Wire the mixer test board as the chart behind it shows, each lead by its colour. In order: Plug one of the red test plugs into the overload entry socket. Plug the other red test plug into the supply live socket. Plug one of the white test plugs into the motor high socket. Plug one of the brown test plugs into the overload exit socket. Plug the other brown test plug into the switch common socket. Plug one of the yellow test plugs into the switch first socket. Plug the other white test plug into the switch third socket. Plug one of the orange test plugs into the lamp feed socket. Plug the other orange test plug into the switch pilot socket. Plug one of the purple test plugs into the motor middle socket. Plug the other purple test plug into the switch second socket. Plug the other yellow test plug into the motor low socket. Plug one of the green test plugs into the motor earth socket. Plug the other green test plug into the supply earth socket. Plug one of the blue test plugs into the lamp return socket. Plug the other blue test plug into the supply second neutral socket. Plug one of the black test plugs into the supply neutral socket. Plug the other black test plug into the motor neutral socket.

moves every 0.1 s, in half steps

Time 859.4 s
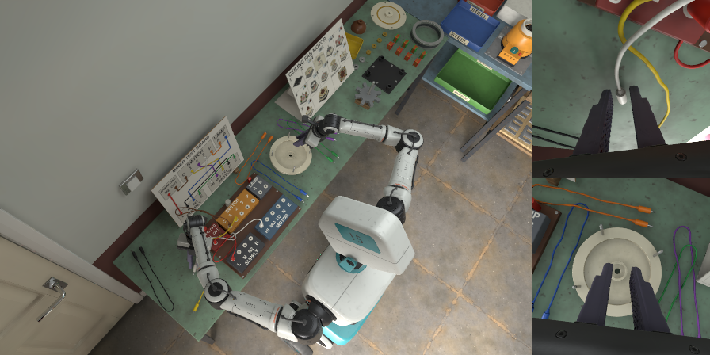C567 R550917468462591517541500591024e649858438 L444953339493590456599500483024e475871301

hold
hold
hold
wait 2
L501490502
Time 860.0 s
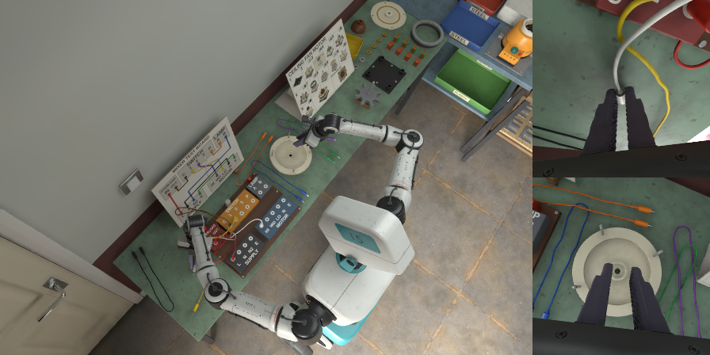C567 R550917468462591517541500591024e649858438 L444953339493590456599500483012e475871301

L504476502503498503500
L505448506508492509500e482468468
L508418509515488516500
L510396512522482521500
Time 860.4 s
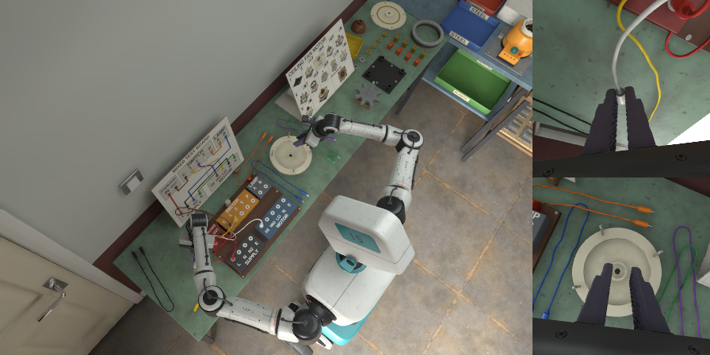C567 R550917468462591517541500591024e649857438 L446939341487592464599510490012e471865294

L514386517527476524500
L526388533533472525500
L542400549536472525500e491464473
L558430572540470524500e497476500
